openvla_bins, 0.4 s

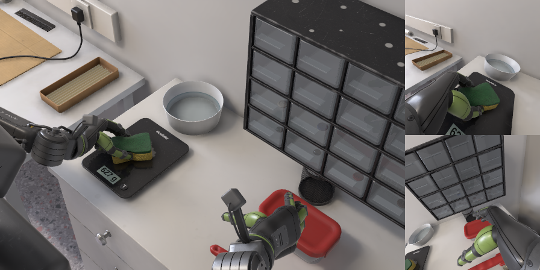R 100 128 975, -25 -14 96, 95 -23 21, 96, tips 15 -12 123, 21 106 124, 4 106 125, -13 107 122, -28 104 102. L -183 28 1341, 70 44 57, 11 72 -69, 40, tips 20 -18 125, 21 -73 126, 3 -72 125, -10 -40 66, -21 -39 59. Camera 1017, -1 -70 -72

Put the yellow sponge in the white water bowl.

128 128 128 128 128 128 255 128 128 128 128 128 128 128 128 128 128 128 128 128 128 128 145 84 108 126 116 147 66 128 128 128 128 128 128 128 128 128 128 128 128 128 128 128
